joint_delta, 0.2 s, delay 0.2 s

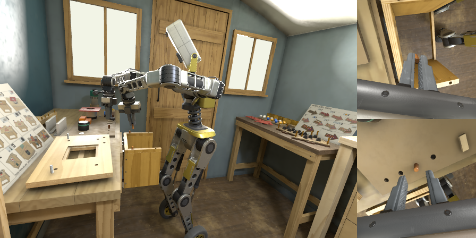R joints 94 37 -100 88 94 -83 80, 495 -173 968, 0 0 -100, -49 -87 0, 32. L joints 100 10 -109 86 116 -73 -56, 398 -26 963, -23 -11 -97, -81 57 13, 8. Torso joints 443. Base. Camera 713 891 1251, -55 -80 -25, -84 54 10

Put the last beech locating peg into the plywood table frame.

R499499499499499502500500 L487428509600478510439492 T499
